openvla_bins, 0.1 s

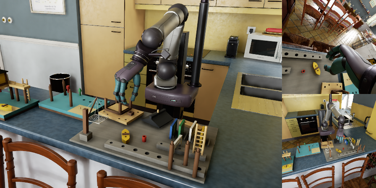R -46 19 816, -4 93 37, -77 20 -60, 24, tips 15 27 124, 24 67 125, 6 67 125, -10 40 66, -21 39 60. Base. Camera 496, 3 -93 -36

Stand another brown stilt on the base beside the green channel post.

143 136 113 127 126 127 65 128 128 128 128 128 128 128 128 128 128 128 128 128 128 128 128 128 128
